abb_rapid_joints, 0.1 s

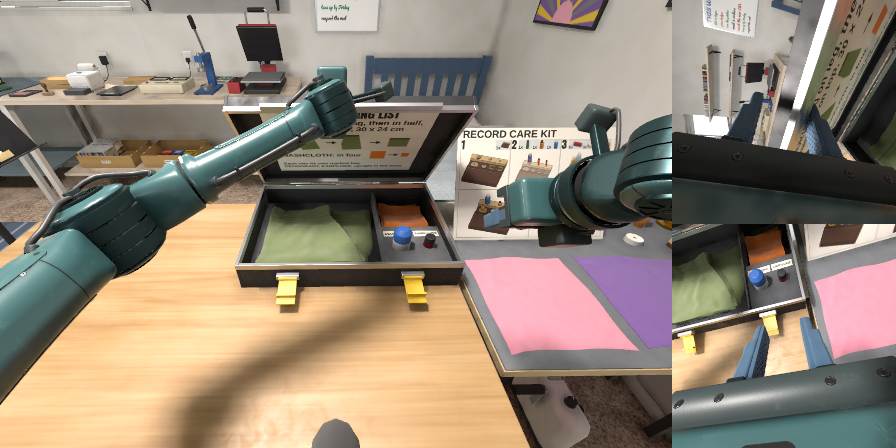R joints 84 68 -66 136 63 -86 66, 444 -243 1070, 67 1 -74, 0 -100 -2, 36. L joints 82 6 -68 68 7 -64 -24, 731 5 1155, 98 -1 -21, -21 0 -98, 46. Torso joints 382. Base. Head 0 38. Camera 116 0 1322, 79 0 -62, 0 -100 0
T_ROB_R: MoveAbsJ [83.5,68.2,-66.4,136.3,62.9,-86.2,65.9], vmax, fine, tool0;
T_ROB_R: g_MoveTo 36.0;
T_ROB_L: MoveAbsJ [82.2,6.0,-68.4,68.0,7.1,-63.8,-24.5], vmax, fine, tool0;
T_ROB_L: g_MoveTo 46.4;
Set_torso [381.9];
Set_base [0.0,0.0,0.0];
Set_head [0.0,38.1];

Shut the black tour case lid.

T_ROB_R: MoveAbsJ [83.5,68.2,-66.4,136.4,63.0,-86.3,66.0], vmax, fine, tool0;
T_ROB_L: MoveAbsJ [80.1,7.9,-68.9,73.8,5.4,-67.0,-22.9], vmax, fine, tool0;
T_ROB_L: g_MoveTo 46.1;
Set_head [0.1,38.1];
